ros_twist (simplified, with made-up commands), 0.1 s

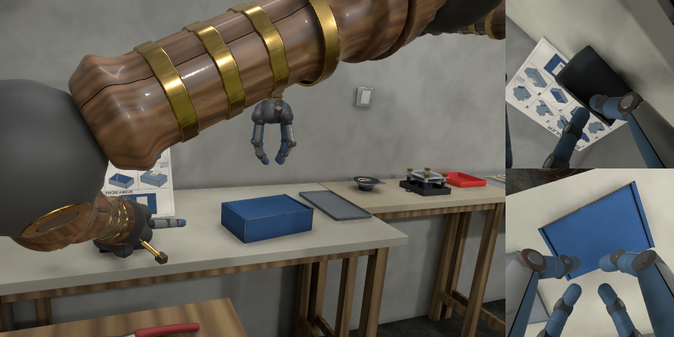R 733 28 217, -9 0 -100, 94 34 -9, 41, tips 0 -30 179, 31 0 178, 0 31 179, -30 0 178. L 701 480 76, 89 -17 -42, -41 8 -91, 7, tips 0 13 179, 143 0 161, 0 -13 179, -146 0 158. Base. Camera -192 643 457, 84 -49 -24, -50 -87 5

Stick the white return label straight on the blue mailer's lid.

right_twist: {linear: {x: 0.000, y: 0.000, z: 0.000}, angular: {x: 0.00, y: 0.00, z: 0.00}}
right_gripper: {position: 0.042}
right_thumb: {thumb_x: 0.000, thumb_y: 0.000, thumb_z: 0.000}
right_index: {index_x: 0.000, index_y: 0.000, index_z: 0.000}
right_middle: {middle_x: 0.000, middle_y: 0.000, middle_z: 0.000}
right_ring: {ring_x: 0.000, ring_y: 0.000, ring_z: 0.000}
left_twist: {linear: {x: 0.000, y: 0.000, z: 0.000}, angular: {x: 0.00, y: 0.00, z: 0.00}}
left_gripper: {position: 0.000}
left_thumb: {thumb_x: 0.000, thumb_y: -0.016, thumb_z: -0.005}
left_index: {index_x: 0.000, index_y: 0.000, index_z: 0.000}
left_middle: {middle_x: 0.000, middle_y: 0.000, middle_z: 0.000}
left_ring: {ring_x: 0.000, ring_y: 0.000, ring_z: 0.000}
cmd_vel: {linear: {x: 0.000, y: 0.000}, angular: {z: 0.00}}
